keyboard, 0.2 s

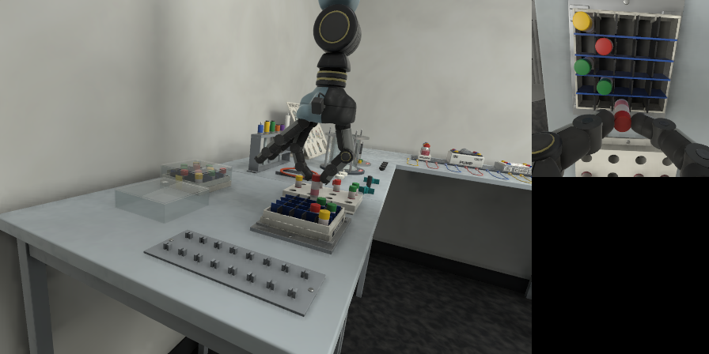R 125 128 615, -1 100 0, -90 -1 43, 15, tips 0 -18 176, 30 127 155, 0 20 177, -30 127 155. Camera 235, 2 23 97, 100 -9 0

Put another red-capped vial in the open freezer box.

> f4 w1 x15
